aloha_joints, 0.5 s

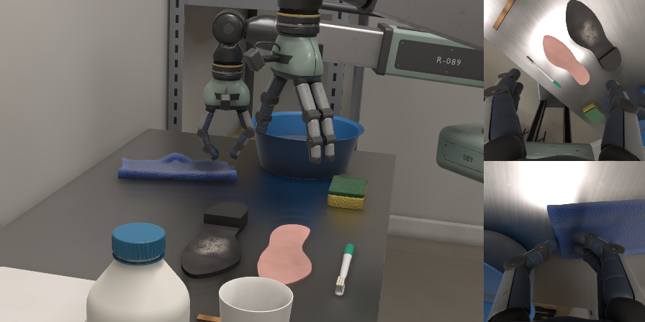R joints 33 95 163 0 -95 -3, 538 -486 51, 0 0 -100, 87 -49 0, 22, tips 0 -20 146, 12 19 147, -12 19 147. L joints -24 106 274 0 -106 114, 659 -104 190, 0 0 -100, 0 -100 0, 126, tips 0 75 145, 12 -74 147, -12 -74 147. Torso joints 633. Camera 1251 701 462, -51 -81 -30, -85 52 4
[-0.422, 1.851, 0.274, 0.000, -1.851, 1.991, 1.00, 0.000, 0.075, 0.145, 0.012, -0.074, 0.147, -0.012, -0.074, 0.147, 0.573, 1.663, 0.163, -0.003, -1.664, -0.060, 0.17, 0.000, -0.020, 0.146, 0.012, 0.019, 0.147, -0.012, 0.019, 0.147, 0.633]

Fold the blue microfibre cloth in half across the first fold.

[-0.422, 1.851, 0.274, 0.000, -1.851, 1.991, 1.00, 0.000, 0.075, 0.145, 0.012, -0.074, 0.147, -0.012, -0.074, 0.147, 0.572, 1.623, 0.163, -0.003, -1.625, -0.060, 0.17, 0.000, -0.020, 0.146, 0.012, 0.019, 0.147, -0.012, 0.019, 0.147, 0.633]
